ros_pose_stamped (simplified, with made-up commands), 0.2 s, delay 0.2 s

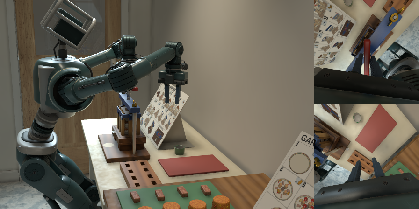R 441 -318 301, 0 -1 -100, 77 -64 1, 32. L 320 -48 304, 1 0 -100, -93 -37 -1, 23. Base. Camera -41 -1652 658, 29 92 -26, 96 -29 3
right_pose: {position: {x: 0.4407, y: -0.3179, z: 0.3010}, orientation: {x: 0.906, y: 0.423, z: 0.000, w: 0.004}}
right_gripper: {position: 0.0324}
left_pose: {position: {x: 0.3199, y: -0.0476, z: 0.3041}, orientation: {x: -0.827, y: 0.562, z: -0.003, w: 0.001}}
left_gripper: {position: 0.0225}
base: {forward: 0.0000, left: 0.0000, turn_left: 0.000}

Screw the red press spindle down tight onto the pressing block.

right_pose: {position: {x: 0.4408, y: -0.3179, z: 0.3008}, orientation: {x: 0.906, y: 0.423, z: 0.000, w: 0.004}}
left_pose: {position: {x: 0.3196, y: -0.0463, z: 0.3171}, orientation: {x: -0.828, y: 0.561, z: -0.003, w: 0.001}}
base: {forward: -0.0001, left: -0.0001, turn_left: 0.000}
